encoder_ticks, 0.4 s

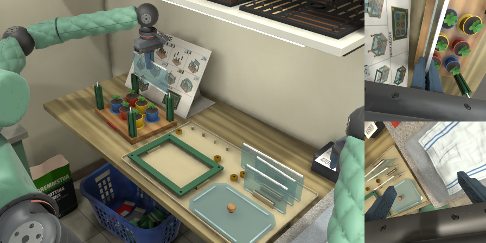R joints 112 81 -86 106 -80 93 -134, 679 -559 308, 31 14 -94, -27 -94 -23, 110. L joints 106 57 -93 95 100 -99 -52, 798 386 221, 0 -1 -100, -100 3 0, 3. Torso joints 553. Base. Camera -44 -835 920, 53 64 -55, 77 -64 0
3328,2964,1065,3257,1138,3106,518,110,3257,2691,993,3134,3186,918,1457,3,553,0,0,2048

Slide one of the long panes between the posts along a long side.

3328,2964,1065,3256,1138,3107,518,110,3241,2697,976,3145,3175,947,1458,0,552,0,0,2048
